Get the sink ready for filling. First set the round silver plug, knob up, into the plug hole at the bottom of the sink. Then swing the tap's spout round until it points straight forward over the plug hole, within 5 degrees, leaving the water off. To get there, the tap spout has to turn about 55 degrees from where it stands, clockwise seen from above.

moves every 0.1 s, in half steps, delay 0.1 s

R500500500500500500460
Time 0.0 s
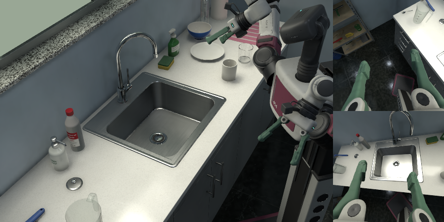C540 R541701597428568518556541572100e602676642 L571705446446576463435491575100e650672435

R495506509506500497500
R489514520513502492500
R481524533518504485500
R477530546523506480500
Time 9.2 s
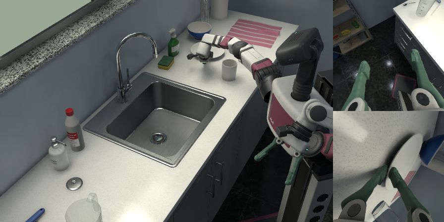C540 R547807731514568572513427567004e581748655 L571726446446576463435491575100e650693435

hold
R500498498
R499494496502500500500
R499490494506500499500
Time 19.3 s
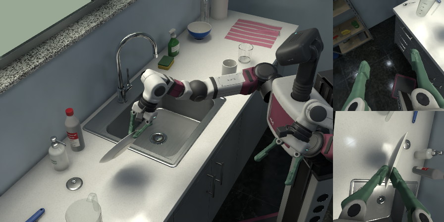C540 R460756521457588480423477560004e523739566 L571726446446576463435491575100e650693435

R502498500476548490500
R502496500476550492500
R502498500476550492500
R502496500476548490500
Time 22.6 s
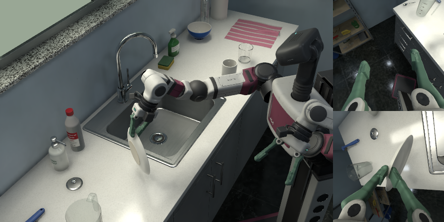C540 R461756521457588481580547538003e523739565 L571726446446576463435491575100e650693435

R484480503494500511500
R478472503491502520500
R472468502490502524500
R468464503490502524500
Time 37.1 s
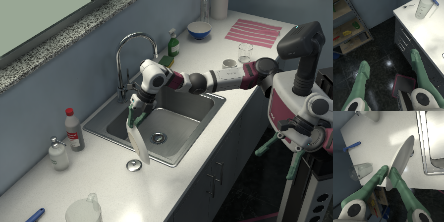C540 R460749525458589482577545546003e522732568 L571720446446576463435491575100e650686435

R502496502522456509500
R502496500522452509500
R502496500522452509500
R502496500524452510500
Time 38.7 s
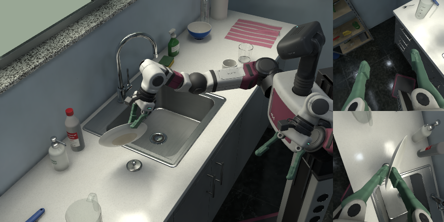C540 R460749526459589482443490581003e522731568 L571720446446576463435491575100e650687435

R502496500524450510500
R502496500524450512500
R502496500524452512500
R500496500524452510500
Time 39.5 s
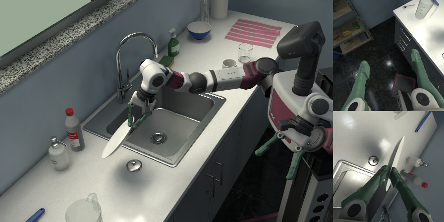C540 R460749526459589483409460510003e522731568 L571720446446576463435491575100e650686435

R502498500522454511500
R500496500520458509500
R502494500515468508500
R502496502511478506500
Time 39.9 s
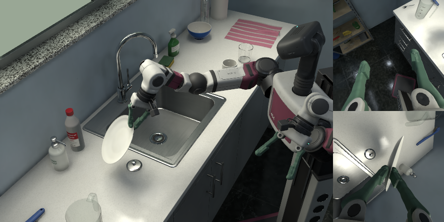C540 R460749526459589482415455473003e522731568 L571720446446576463435491575100e650686435

R502498500505488505500
hold
hold
R499500516498504502500
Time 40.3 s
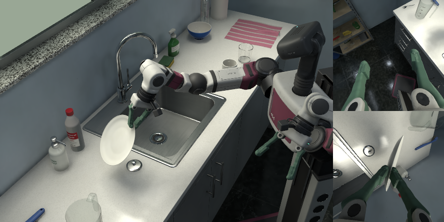C540 R460749526458589482418454465003e522732568 L571720446446576463435491575100e650686435

R497506535499510504500
R499512555497516509500
R499516571496520511500
R503522581496522511500
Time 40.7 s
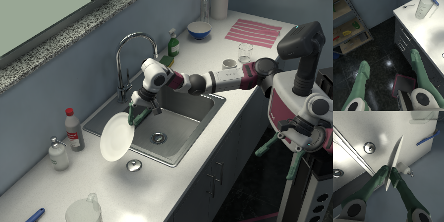C540 R459751534453587485417451473003e522741576 L571720446446576463435491575100e650687435

R508524586498524512500
R514524587498524512500
R520524586500524510500
R524524583500524510500
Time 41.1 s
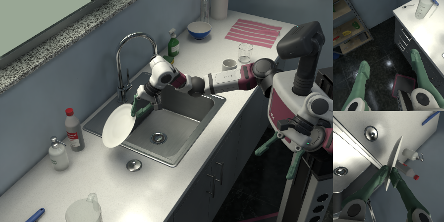C540 R461757554444582493418443490003e525753591 L571720446446576463435491576100e650687435

R525522583500526512500
R528520585500526512500
R532518584500526510500
R534516584502526510500
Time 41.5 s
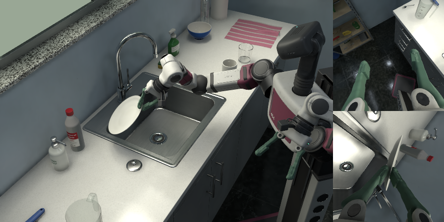C540 R466762570437578503422437503003e529758603 L571720446446576463435491575100e650687435

R536516583502526512500
R537514581502526512500
R537510579504528510500
R537508577504528510500
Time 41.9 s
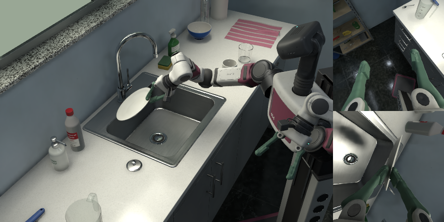C540 R474766591433572518431431519003e540761623 L571720446446576463435491575100e650687435

R540508575504526510500
R542506574503526508500
R542504574505528507500
R542504570505528507500
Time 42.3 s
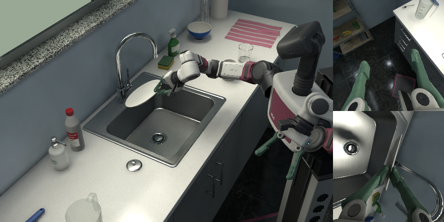C540 R483768608434568533440426531003e550756636 L571720446446576463435491575100e650687435

R541504568505526507500
R543504566507526507500
R543504564507526507500
R542504562507528507500
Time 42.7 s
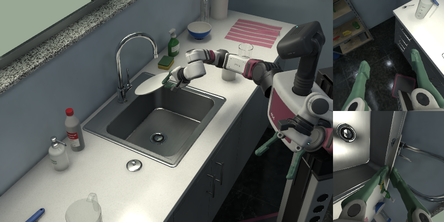C540 R492770623439563549451422540003e560748645 L571720446446576463435491575100e650687435

R544506562507528505500
R542506562507526505500
R542506560507526505500
R544506560507528505500
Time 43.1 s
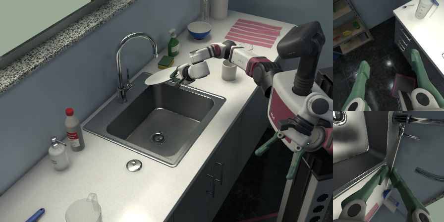C540 R501772637449558563463419545003e567740650 L571720446446576463435491575100e650687435

R542506560507528505500
R542506560509526505500
R542508560509526503500
R542510560509528503500
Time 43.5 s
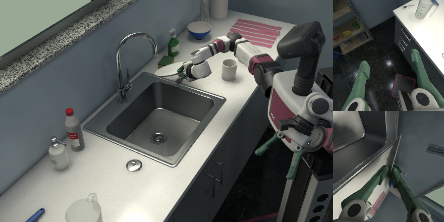C540 R511774651461553575476415548004e573733653 L571720446446576463435491575100e650687435

R542510562509528503500
R543512564507526503500
R543512566507526503500
R544514570506528501500
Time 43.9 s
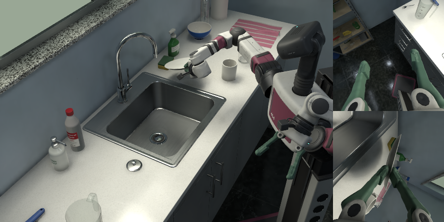C540 R518777664475550583486413548004e576728653 L571720446446576463435491575100e650687435

R544516572506528499500
R543516576506526499500
R541516578504524499500
R539518579502524500500
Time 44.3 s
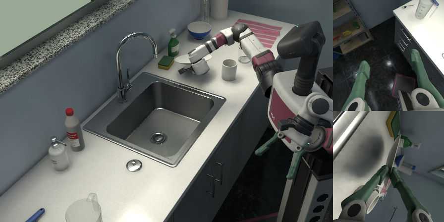C540 R527781681493547588497412547004e578724653 L571720446446576463435491575100e650687435

R537518579500520500500
R535518579498516498500
R533516580496514499500
R531516580494512499500
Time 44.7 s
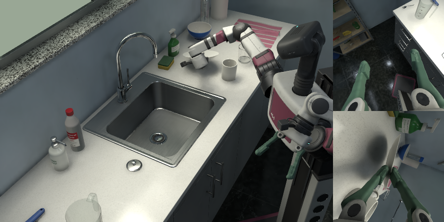C540 R535786699507548587504412548004e580724654 L571720446446576463435491576100e650687435

R529516580494508499500
R528512576496504501500
R527508569496502501500
R522502551 L502500498
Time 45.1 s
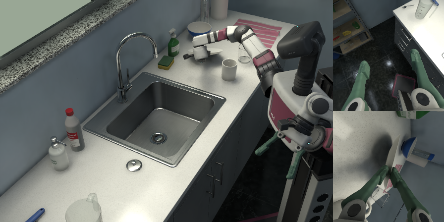C540 R542789717513553584508415553004e583728655 L571720447446576463435491576100e650687435

R516500534500500500500
R509498517
hold
hold
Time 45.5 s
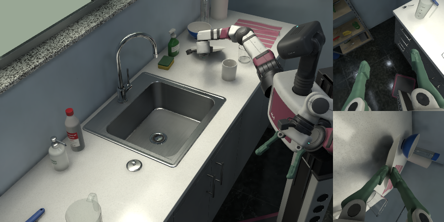C540 R545790726513555582509417555004e584730655 L571720447446576463435491575100e650686435

hold
R500498498504500499500
R500504500
R500512500
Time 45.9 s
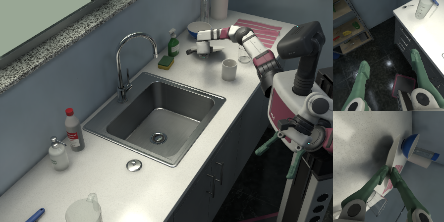C540 R545790726513554583509416554004e584731656 L571720446446576463435491575100e650686435

R500520500
R500524500
R500524500
R502526502
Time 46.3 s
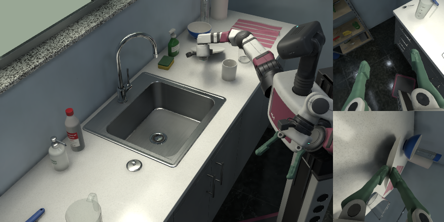C540 R545796727513554583509416554003e584737656 L571720446446576463435491575100e650686435

R502526502
R500524502
R500522502
R500520500
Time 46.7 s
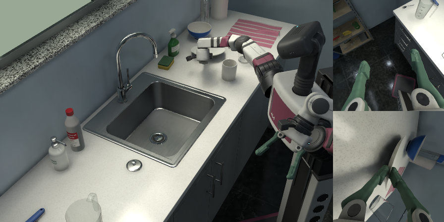C540 R545801727513554583509416553003e584742655 L571720446446576463435491575100e650686435

R500516500
R500514500
R502510500
R502504500498500498500
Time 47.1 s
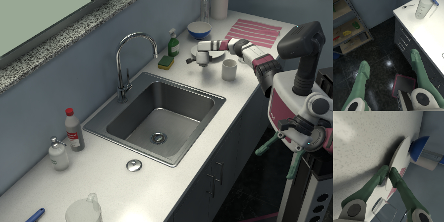C540 R545805727513554583509416553002e583747654 L571720446446576463435491575100e650686435

hold
hold
R500500500500500500511
hold
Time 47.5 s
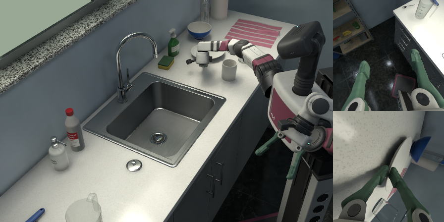C540 R545806727513555583508416554002e583747654 L571720446446576463435491575100e650686435

hold
hold
hold
hold
